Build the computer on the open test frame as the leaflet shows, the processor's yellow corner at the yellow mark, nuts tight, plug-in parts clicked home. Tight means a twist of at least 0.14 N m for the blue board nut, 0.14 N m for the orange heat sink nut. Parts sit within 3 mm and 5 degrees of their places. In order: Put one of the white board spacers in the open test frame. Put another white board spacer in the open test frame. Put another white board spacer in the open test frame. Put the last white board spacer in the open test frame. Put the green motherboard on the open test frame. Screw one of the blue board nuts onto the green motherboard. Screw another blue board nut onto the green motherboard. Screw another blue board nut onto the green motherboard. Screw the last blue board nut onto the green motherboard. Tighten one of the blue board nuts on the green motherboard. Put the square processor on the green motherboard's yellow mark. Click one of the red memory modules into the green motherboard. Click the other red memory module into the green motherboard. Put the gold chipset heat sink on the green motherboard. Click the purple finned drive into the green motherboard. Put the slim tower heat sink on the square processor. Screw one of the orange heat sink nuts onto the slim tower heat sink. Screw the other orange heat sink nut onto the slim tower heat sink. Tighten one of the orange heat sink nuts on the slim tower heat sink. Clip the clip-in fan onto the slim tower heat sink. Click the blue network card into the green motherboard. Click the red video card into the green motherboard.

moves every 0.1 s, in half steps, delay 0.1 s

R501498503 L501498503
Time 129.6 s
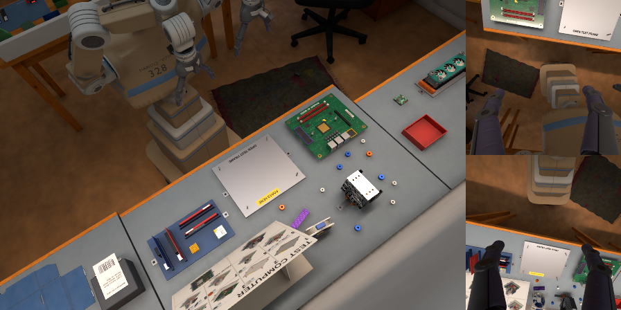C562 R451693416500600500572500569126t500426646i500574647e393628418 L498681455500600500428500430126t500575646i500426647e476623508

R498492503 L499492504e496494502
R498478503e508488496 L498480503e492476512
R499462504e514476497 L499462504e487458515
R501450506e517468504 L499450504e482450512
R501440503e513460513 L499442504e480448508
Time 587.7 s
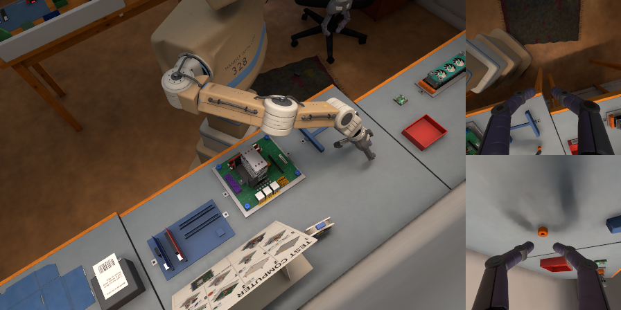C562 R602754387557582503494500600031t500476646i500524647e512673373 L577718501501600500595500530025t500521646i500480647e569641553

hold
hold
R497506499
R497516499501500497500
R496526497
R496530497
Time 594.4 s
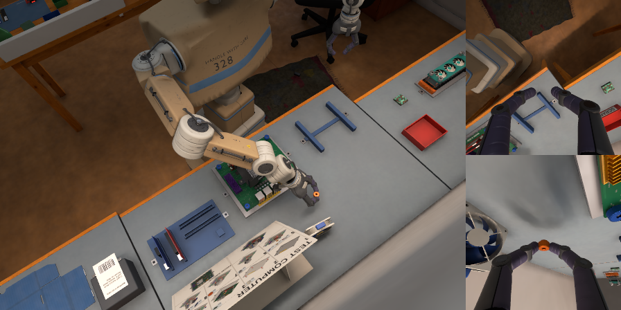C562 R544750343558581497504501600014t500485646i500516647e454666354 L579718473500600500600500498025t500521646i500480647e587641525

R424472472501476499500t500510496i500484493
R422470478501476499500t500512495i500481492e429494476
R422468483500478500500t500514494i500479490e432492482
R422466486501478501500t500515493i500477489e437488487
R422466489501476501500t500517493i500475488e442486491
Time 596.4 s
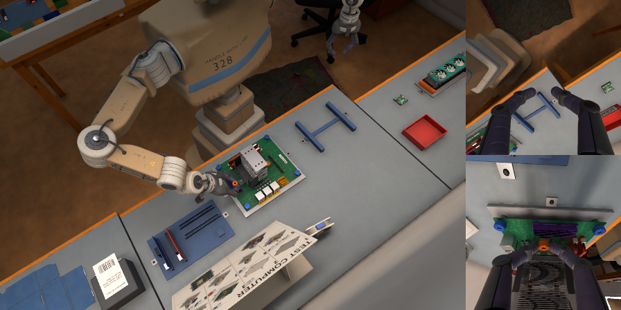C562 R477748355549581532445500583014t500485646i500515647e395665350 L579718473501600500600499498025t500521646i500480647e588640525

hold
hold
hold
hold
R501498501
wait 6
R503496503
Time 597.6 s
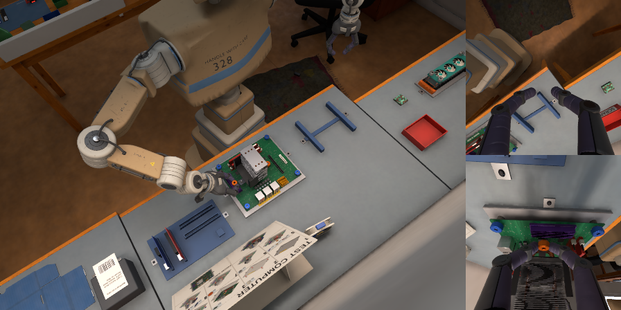C562 R477748355548581532445500583014t500485646i500515647e395666350 L579718473501600500600499498025t500521646i500480647e588640525

R509496505499500501500
R513496510
R516496512
R517496514
R517496514
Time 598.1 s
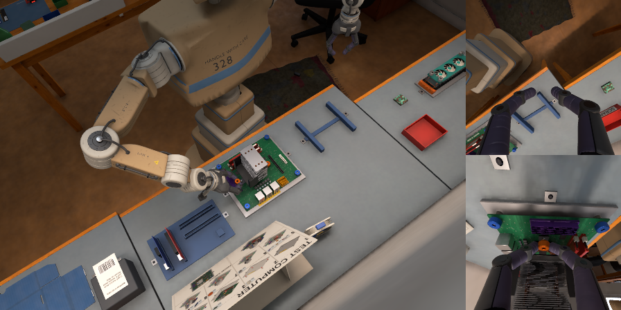C562 R480748357548582532445500583014t500485646i500515647e397665349 L579718473501600500600499498025t500521646i500480647e588640525

R514498511
R509498508
hold
R500496503
hold
hold
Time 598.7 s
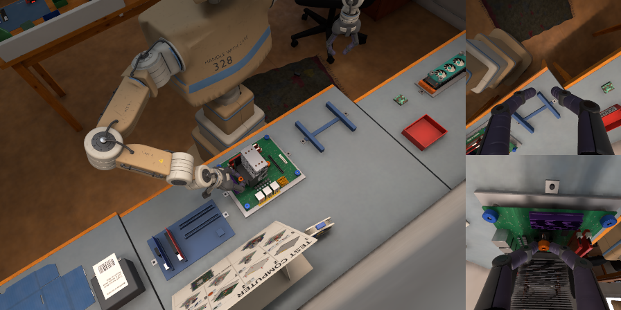C562 R483748358548582532445500583014t500485646i500515647e400665348 L579718473501600500600499498025t500521646i500480647e588640525

R500498503
R500500503
R499502501
R499504501
R499506501
R499508501
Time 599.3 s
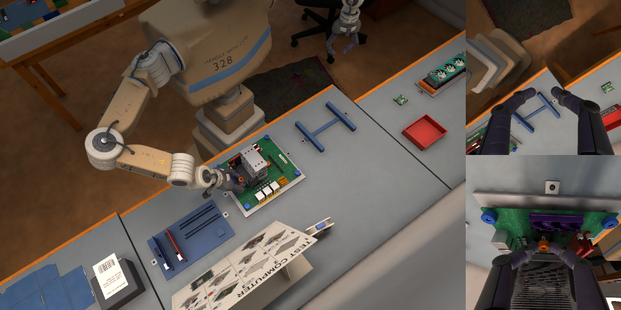C562 R483749359548582532445500583014t500485646i500515647e400666348 L579718473501600500600499498025t500521646i500480647e588640525

R499506501
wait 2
R500498503
hold
Rt500505498i500493497
Rt500501500i500499500
Rt500498500i500502500
Rt500496500i500504500
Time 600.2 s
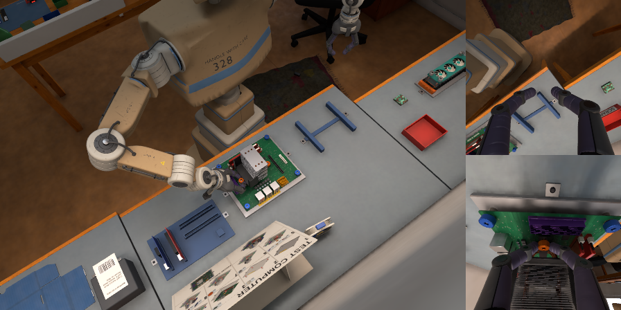C562 R483751358548582532445500583015t500484646i500516647e400667348 L579718473501600500600499498025t500521646i500480647e588640525

hold
Rt500497500
Ri500501500
hold
R497498500503498497500
R493498499510498487500
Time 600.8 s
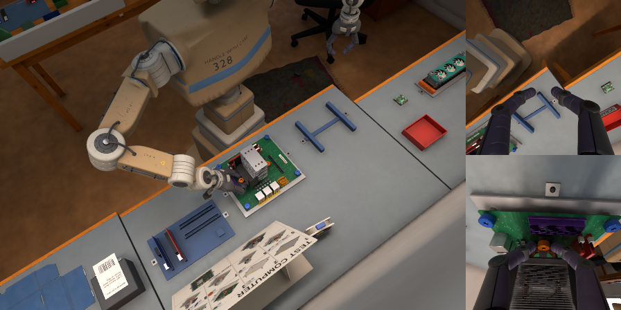C562 R483751359548582532445500583023t500480646i500520647e401667348 L579718473501600500600499498025t500521646i500480647e588640525

R486500495515500478500
R477502489519500474500
R481500479515500478500
R499498472
R515498481501500496500
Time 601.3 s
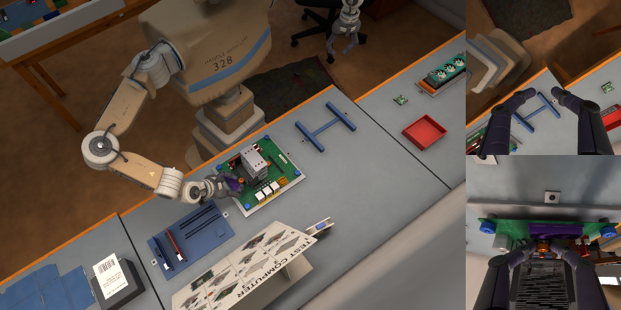C562 R480751356560568541444499583023t500480646i500520647e394671350 L579718473501600500600499498025t500521646i500480647e588640525

R523498508
R527496523i500498500
R536496520
R527496523i500493499
R495496545i500491498
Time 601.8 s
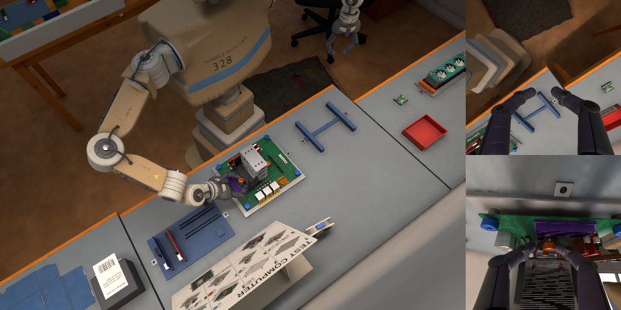C562 R485751356561567542443499582030t500480646i500526648e398672349 L579718473501600500600499498025t500521646i500480647e588640525

R469496547i500492498
R466494515
R470496488t500502499
R464498485t500506498i500501500
R474498481t500509497i500503500
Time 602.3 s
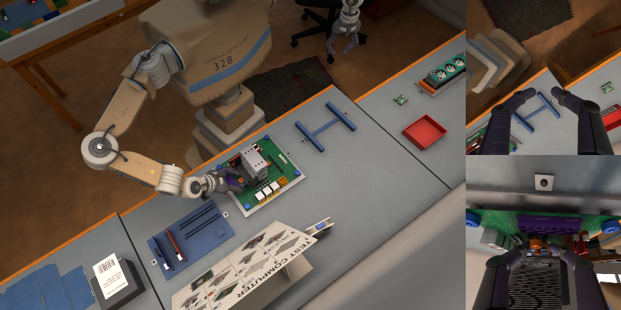C562 R481751361562567542444500583026t500473648i500516646e392673351 L579718473501600500600499498025t500521646i500480647e587640525

R502500460t500511497i500503501
R527498460t500509497
R532498489t500501500
R529498516t500497501e524494492
R536496520i500497499e527496492
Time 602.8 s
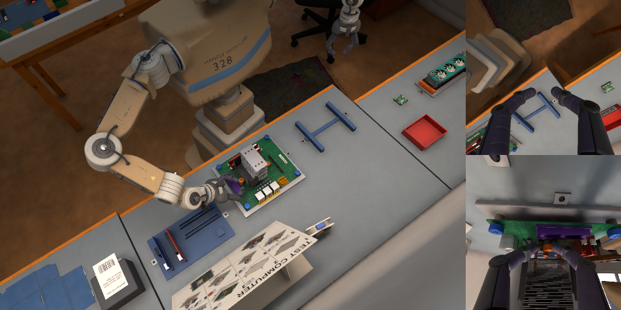C562 R482751354561567542444499583022t500484645i500522647e396673349 L579718473501600500600499498025t500521646i500480647e588640525

R527496523i500494499
R495496545i500491498
R470496546t500501500i500494498
R466494515t500507498i500490496
R470496488t500512497i500488496
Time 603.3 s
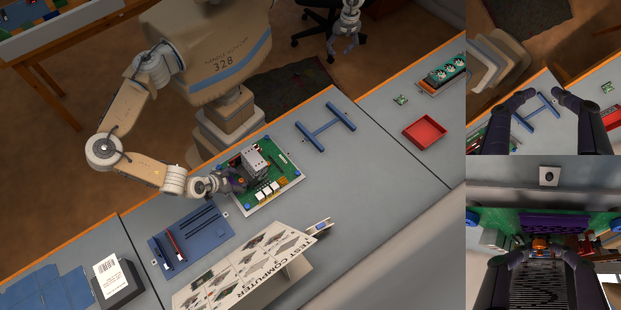C562 R484751362561567542444500583022t500479646i500518646e394672350 L579718473501600500600499498025t500521646i500480647e587641525

R463498487t500504499i500503502
R468500481t500505498i500508503
R498500462t500507498
R526498458t500507498
R532498489t500501500
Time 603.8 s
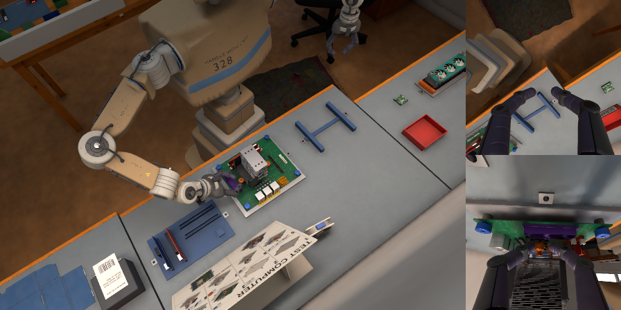C562 R479751356561567542444500583022t500480646i500518646e392672351 L579718473501600500600499498025t500521646i500480647e587641525

R529498516t500499500
R534496519i500496499
R526498525i500493499
R495496545t500499500i500491498
R470496546i500492498
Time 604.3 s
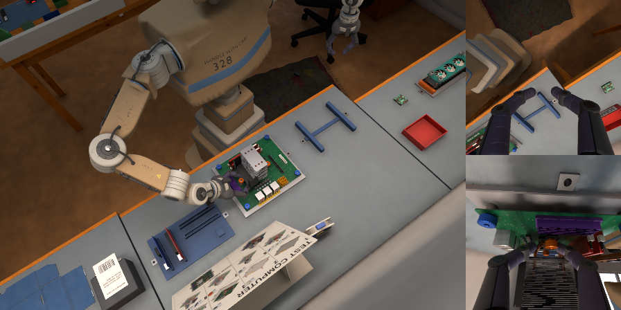C562 R486751358561567542444499583026t500481646i500523647e398673349 L579718473501600500600499498025t500521646i500480647e587641525

R466494515i500496499
R470496488
R463500487t500506499i500501501
R473500482t500508498i500503501e494490503
R502500460t500510498
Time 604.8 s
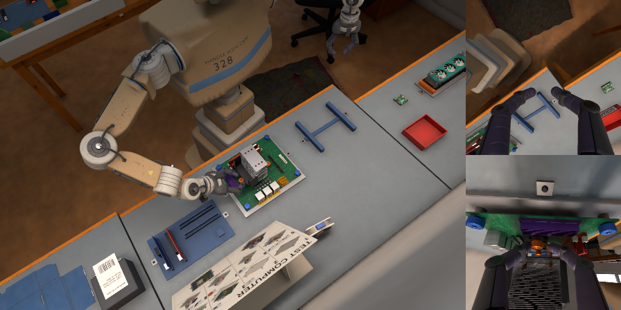C562 R480751360562567541444500583027t500473647i500516646e391673351 L579718473500600500600500498025t500521646i500480647e587641525

R527498457t500509498
R532498489t500502500
R529498516t500498500
R534496519
R527496523i500494499
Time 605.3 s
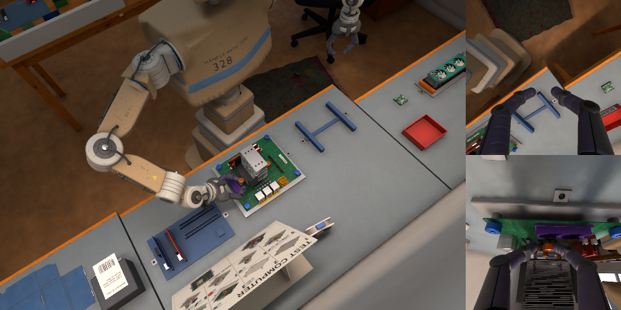C562 R483751355561567543444499583026t500482646i500525647e397672349 L579718473501600500600499498025t500521646i500480647e588641525

R495496545i500491498
R470496546i500493498
R466494515i500496499
R470496488t500501500
R463500487t500505499i500501500
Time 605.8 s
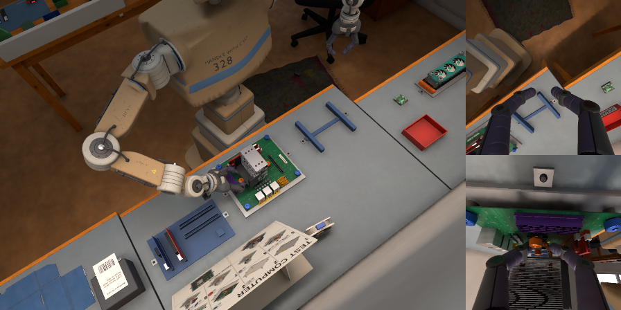C562 R483751362562567542444500583025t500475647i500517646e393673350 L579718473501600500600499498025t500521646i500480647e587641525

R471500481t500508499i500503501
R500500459t500510498
R527498457t500509498
R532498489t500501499
R529498519t500498500
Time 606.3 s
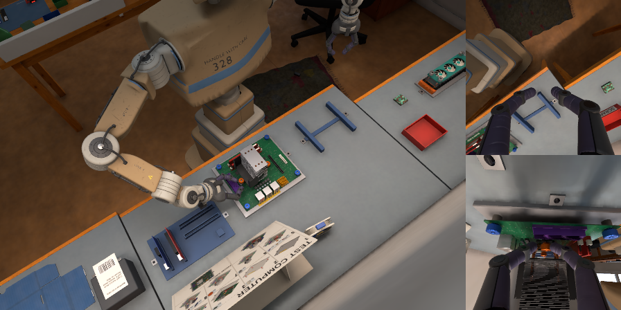C562 R481751354561567542444500583021t500482646i500519647e395673350 L579718473501600500600499498025t500521646i500480647e587641525

R534496519
R534496510i500494499
R521496504i500491498
Ri500491498
Rt500499500i500492498
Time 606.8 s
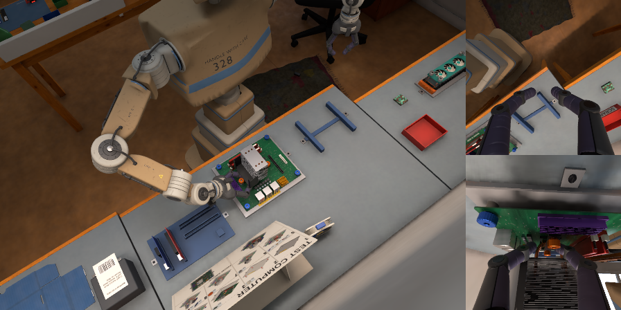C562 R488751357561567542444499583026t500481646i500524648e400673348 L579718473501600500600499498025t500521646i500480647e588641525

Ri500491497
R493496513
R475496540i500491497e472496509
R463494545i500493498e465490511
R466494515e476496508
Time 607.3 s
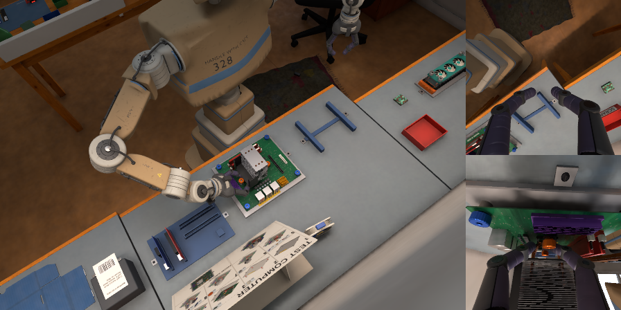C562 R486752360561567542444500583020t500479646i500516645e397673349 L579718473501600500600499498025t500521646i500480647e588641525

R470496488t500502500i500502501e485496507
R463500487t500506499i500505502e480498509
R471500481t500508498i500506502
R502500460t500510498
R529498458t500509498
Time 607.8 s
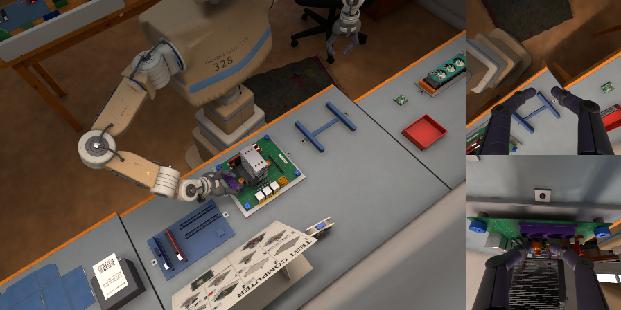C562 R478751359561567542444500583025t500476647i500517646e391672351 L579718473501600500600499498025t500521646i500480647e588641525

R532498489t500501500
R530496518t500498500
R536496520
R526496525t500498500i500493499
R494496544i500491498
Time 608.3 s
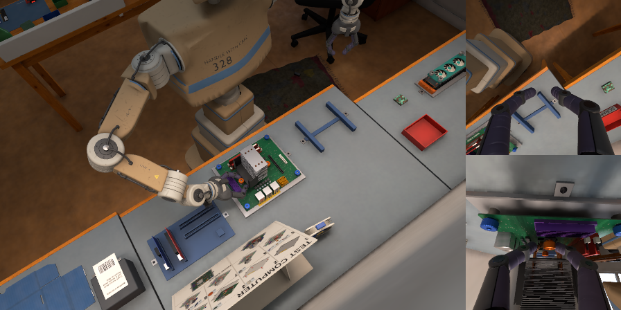C562 R485751357561567542443499582029t500481646i500526648e398673349 L579718473501600500600499498025t500521646i500480647e587641525

R469496545
R466496515
R469496489
R464498485t500506499i500501501
R473500479t500509498i500502500
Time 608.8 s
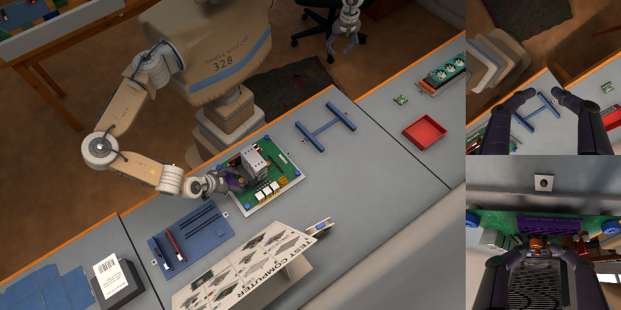C562 R481751361562567542444500583028t500473648i500517646e392673351 L579718473501600500600499498025t500521646i500480647e587641525

R500500459t500510497
R527498460t500509498i500501500
R534498491t500501500
R529498516t500498501
R534496519
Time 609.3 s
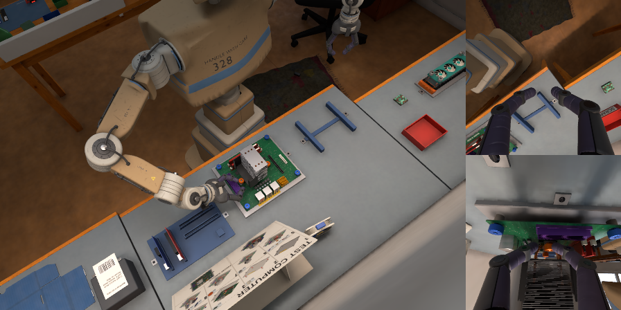C562 R482751354561567542444499583023t500483645i500523647e396673349 L579718473501600500600499498025t500521646i500480647e587641525

R526496525t500498500i500494499e518498492
R494496544i500491498
R469496545t500499500
R466496515i500498500
R469496489
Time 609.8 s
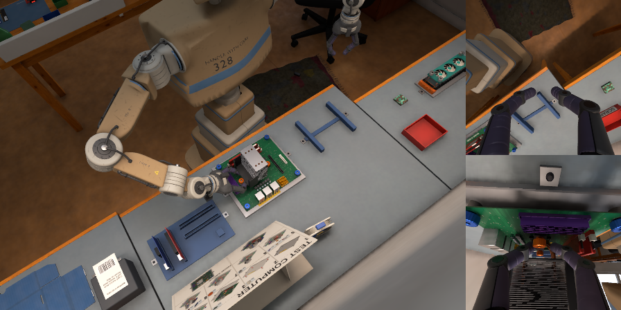C562 R484751362561567542444500583023t500479646i500518646e394673350 L579718473500600500600499498025t500521646i500480647e587641525

R464500485t500506499i500501501
R473500479t500508498i500501500
R500500459t500510497i500501500
R526498458t500509498i500501500
R531498491t500501500
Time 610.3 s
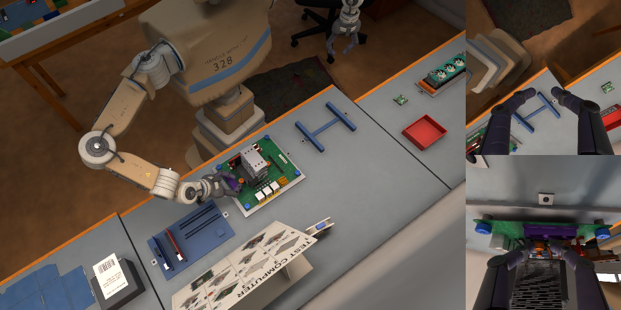C562 R479751356561567542444500583022t500480646i500519647e392673351 L579718473501600500600499498025t500521646i500480647e587641525

R530498518t500498501
R536496520
R527496523i500494499
R494496544t500499500i500491498
R469496545
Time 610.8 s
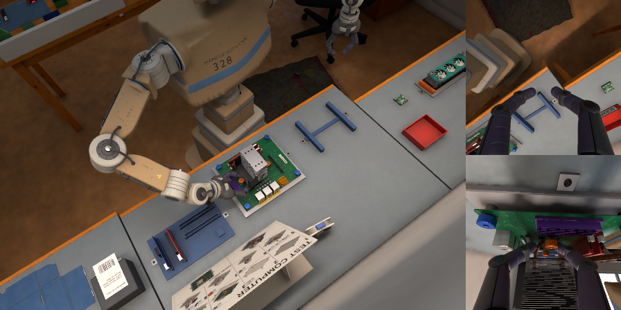C562 R487751358561567542444499583026t500481646i500523647e398673349 L579718473501600500600499498025t500521646i500480647e587641525

R465494516i500498500
R470496488
R464500485t500506498i500502500
R473500479t500508498e494492503
R502500460t500510497e529494487
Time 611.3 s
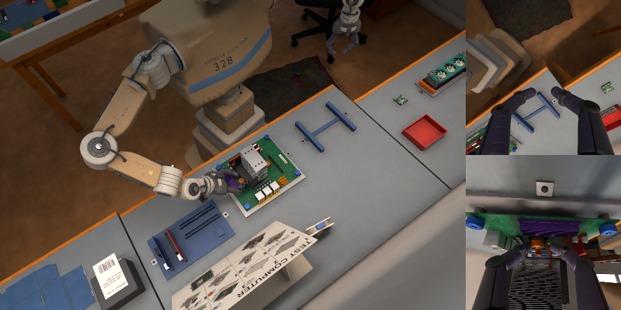C562 R480751360562567541444500583028t500473648i500518647e391673351 L579718473500600500600500498025t500521646i500480647e587641525

R527498457t500509497e546496483
R532498489t500501500
R527498518t500498501
R534496519i500496500
R526496525
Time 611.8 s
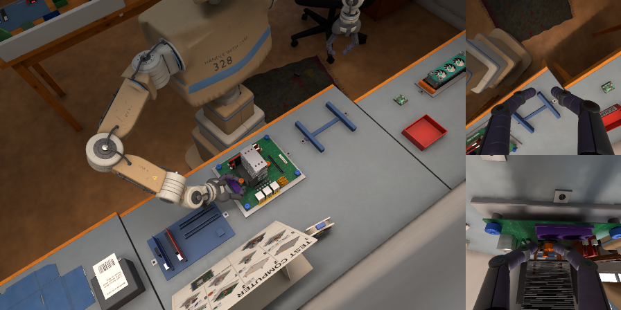C562 R483752355561567542444499583026t500482645i500525647e397673349 L579718473501600500600499498025t500521646i500480647e588641525

R497496544t500499500i500491499
R469496545
R464494515i500498499
R469496489
R464500485t500506499i500501500
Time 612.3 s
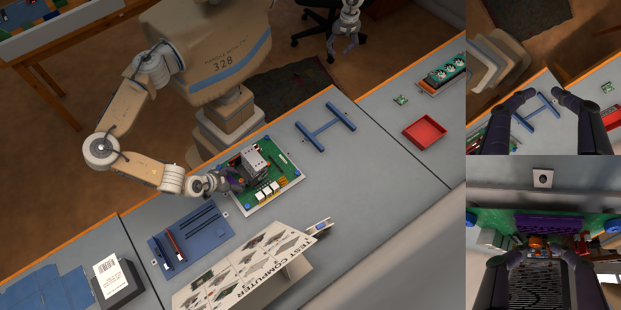C562 R482751362562567541444500583027t500475647i500518646e393673350 L579718473501600500600499498025t500521646i500480647e587641525

R473500479t500509498i500502500
R500498459t500510498
R529496458t500509498
R534498491t500501500
R527498518t500498500
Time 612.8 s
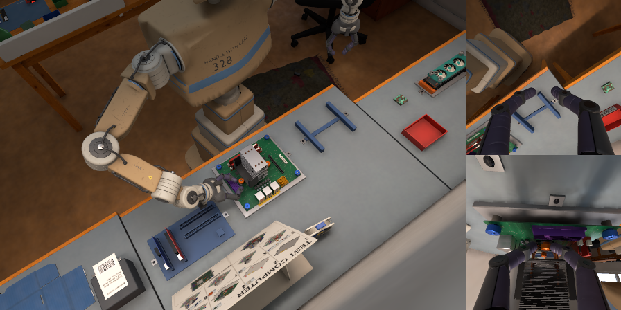C562 R481751354561567542444500583020t500482646i500519646e395673350 L579718473501600500600499498025t500521646i500480647e587641525

R534496519i500496500
R534496510i500494500
R521496504i500491499
R506498500i500491498
Ri500491498
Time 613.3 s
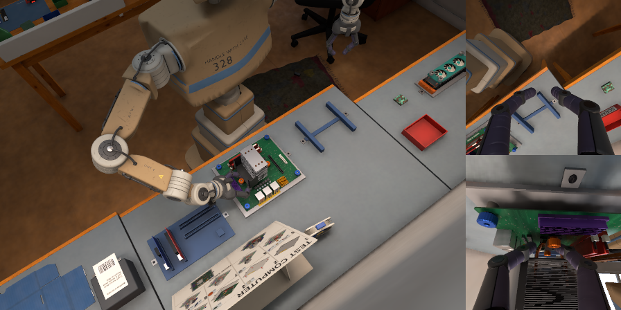C562 R488752357561567542444499583026t500481646i500524648e399674348 L579718473501600500600499498025t500521646i500480647e588641525

Rt500499501i500491498
R490496513i500491498
R474496542i500491498e473492508
R463496545i500493498e464494512
R466494515i500498499
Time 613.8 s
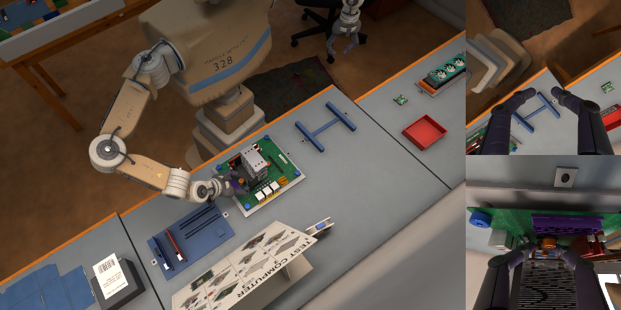C562 R486752360561567542444499583020t500479647i500516646e397673349 L579718473501600500600499498025t500521646i500480647e588641525

R470496488i500503500
R464498485t500506498i500505501
R473500479t500508497i500505501
R502500460t500510497
R527498460t500508497
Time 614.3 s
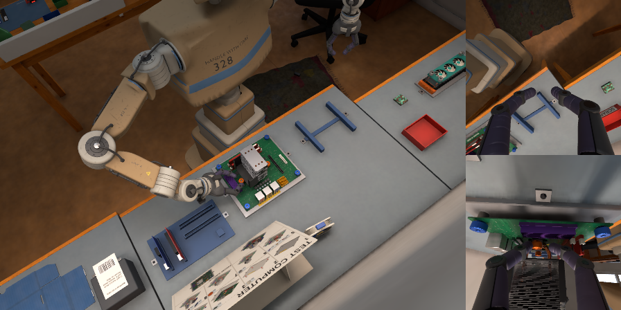C562 R478751359562567542444500583025t500476647i500518646e391673351 L579718473501600500600499498025t500521646i500480647e587641525

R532498489t500501500
R527498518t500498501
R536496520
R527496523i500494500
R497496544t500499500i500491499
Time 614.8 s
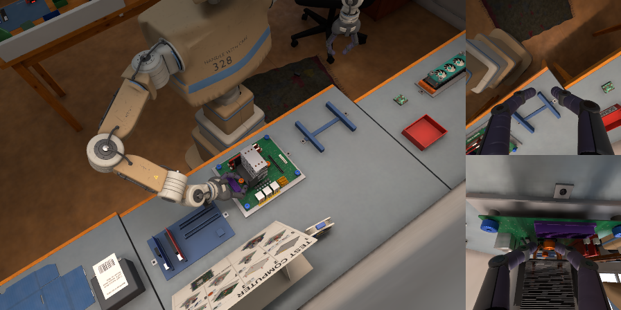C562 R485752356561567542443499582028t500481646i500526648e398673349 L579718473501600500600499498025t500521646i500480647e587641525

R470496546i500493499
R466496515i500498499
R470496488
R464498485i500502500
R471500481t500508498
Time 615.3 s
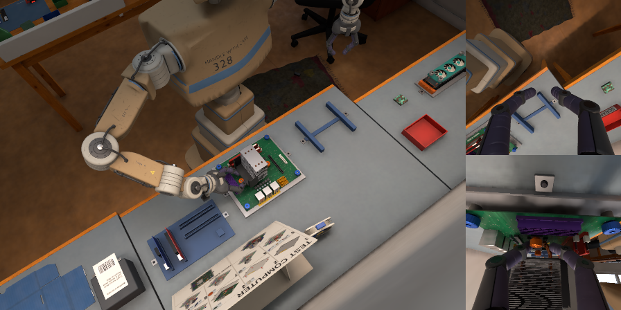C562 R482751361562567542444500583027t500474648i500518646e392674351 L579718473501600500600499498025t500521646i500480647e587641525

R502500460t500510497e527496489
R527498457t500509498e548494482
R532498489t500501500
R530498518t500498501
R536496520t500497501
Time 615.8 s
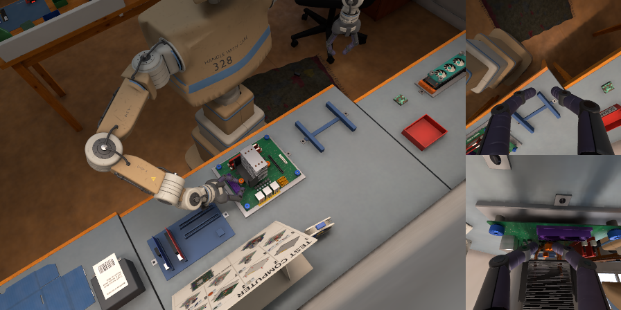C562 R482752354561567542444499583023t500483645i500523647e396673349 L579718473501600500600499498025t500521646i500480647e588640525

R526494525i500493499
R494496544i500491498
R467498546
R466496515
R470496488i500500501
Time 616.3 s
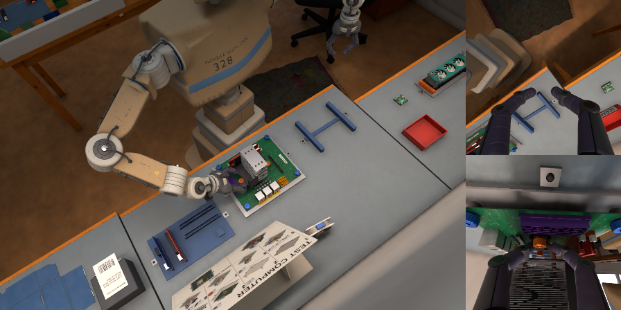C562 R484752362561567542444500583023t500479646i500518646e394673350 L579718473500600500600500498025t500521646i500480647e588641525

R463498484i500501500
R466500487t500508498
R490498482t500510497i500501500
R515498481500494500500t500509497
R528500497500482500500t500501499
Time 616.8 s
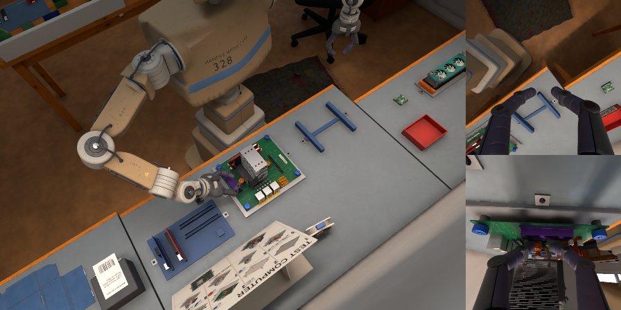C562 R478751358561567542444500583022t500480646i500519646e391673351 L579718473501600500600499498025t500521646i500480647e587641525

R526502508500472500500t500498501
R514500508499470501500t500497501
R504498501499470501500
R500496500500468500500
R503496500500474500500
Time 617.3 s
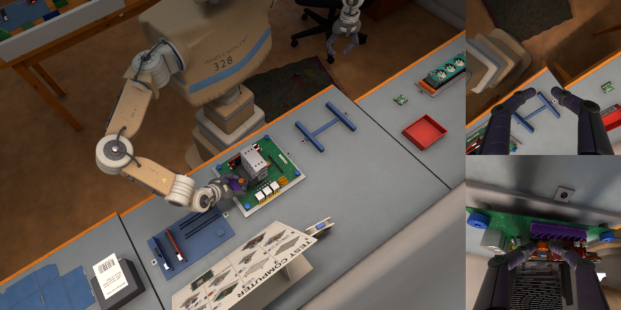C562 R482752358550567554427499568022t500480646i500519646e404672347 L579718473501600500600499498025t500521646i500480647e588640525

R501496501500488500500
R499496501500496500500
hold
R499498501
hold
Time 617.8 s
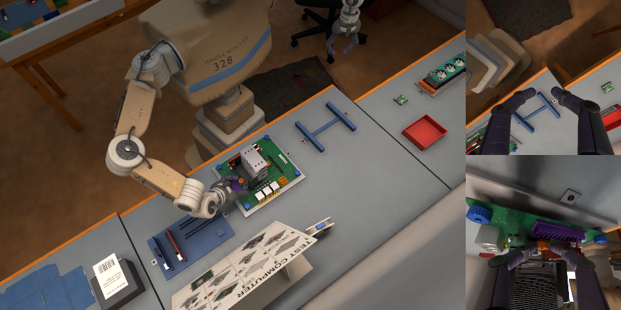C562 R482752358543567560419499559022t500480646i500519646e411671346 L579718473501600500600499498025t500521646i500480647e587640525

hold
Rt500504500i500496500
Ri500495500
Rt500504500
Rt500499500i500495500
Rt500506498i500492497
Rt500519491i500473486
Rt500531483i500460473
Rt500534479i500456467
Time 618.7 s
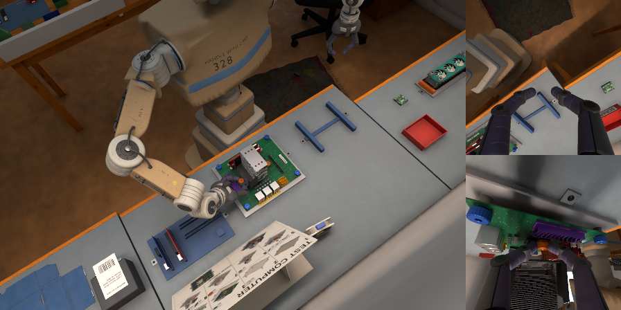C562 R482752358543567560419499559014t500483646i500514646e411671346 L579718473501600500600499498025t500521646i500480647e588641525

hold
Rt500533480
hold
hold
R496496502500516500500
R494496503500532500500e445506508
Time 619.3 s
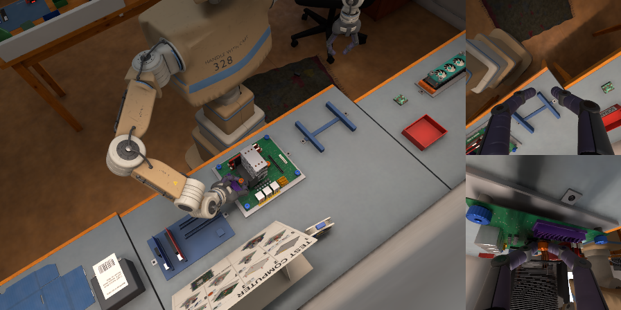C562 R483752358544567560419499559012t500485645i500513645e411671346 L579718473501600500600499498025t500521646i500480647e587640525

R493496504500540500500
R494496506500538500500
R502496513499536499500t500529483i500458470
R505496513499538499500
R505496513500538497500
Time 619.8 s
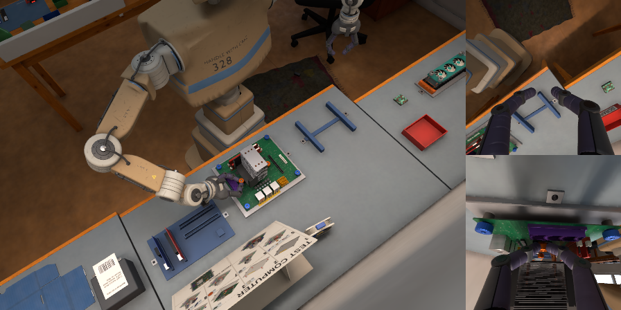C562 R481752357561568541444500583005t500490643i500512645e395673350 L579718473501600500600499498025t500521646i500480647e587641525

R509496514500538497500
R510494512500538497500
R512494511500536497500
R513494510500522497500
hold
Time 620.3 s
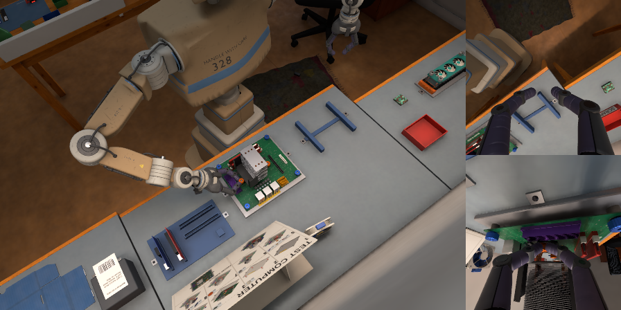C562 R480752358571568519475499597003t500491642i500511645e384675355 L579718473501600500600499498025t500521646i500480647e588641525

hold
R501498501500500500500
hold
hold
hold
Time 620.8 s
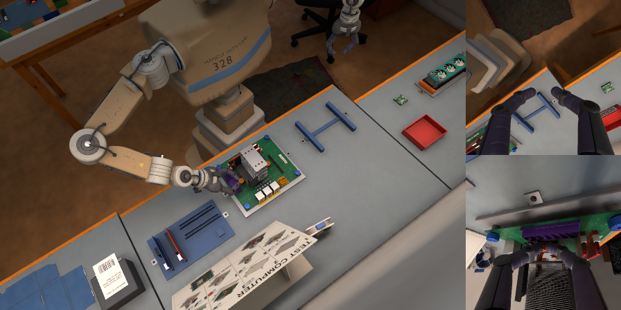C562 R480752358571568519475499597003t500491642i500511645e383675355 L579718473501600500600499498025t500521646i500480647e588641525

R503498503
R499498501500500500500
hold
hold
hold
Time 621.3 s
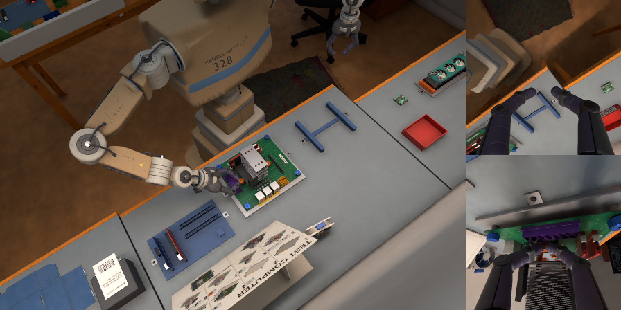C562 R480752358571568519475499597003t500491642i500511645e383675356 L579718473501600500600499498025t500521646i500480647e588640525

Rt500524485
Rt500515492i500470481
Rt500498500i500493496
Rt500487503i500510501
Rt500485504i500512502
Rt500486504i500515503
R500496503t500495501i500507501
